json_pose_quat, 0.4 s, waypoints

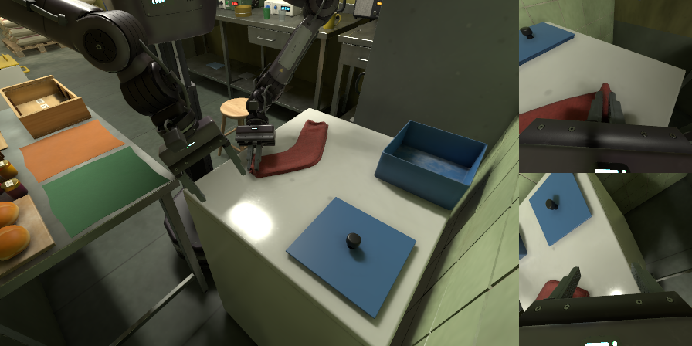R 573 -137 130, 31 28 -91, -15 -93 -34, 86. L 460 11 18, 66 -57 -49, -69 -72 -9, 9. Base. Camera 921 -270 478, -62 41 -67, 57 82 -4
{"right": {"position": [0.573, -0.137, 0.130], "rotation": [0.161, -0.972, 0.098, -0.143], "gripper": 0.086}, "left": {"position": [0.460, 0.011, 0.018], "rotation": [0.151, 0.793, -0.345, 0.479], "gripper": 0.009}, "base": [0.000, 0.000, 0.000]}

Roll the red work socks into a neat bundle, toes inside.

{"right": {"position": [0.573, -0.136, 0.130]}, "left": {"position": [0.461, 0.017, 0.026], "rotation": [0.222, 0.836, -0.219, 0.452], "gripper": 0.005}}
